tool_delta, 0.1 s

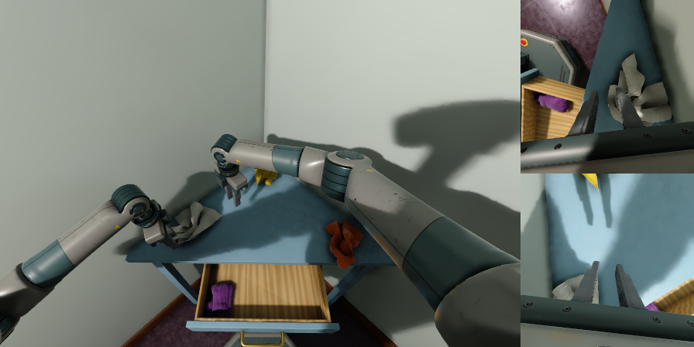R -100 705 486, 0 100 0, 66 0 -75, 33. L -297 728 332, 11 99 5, -45 0 89, 36. Base. Head 0 49. Camera 1597, 0 75 66, 100 0 0

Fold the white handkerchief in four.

R500500500 L498505502498499487500 B500500500
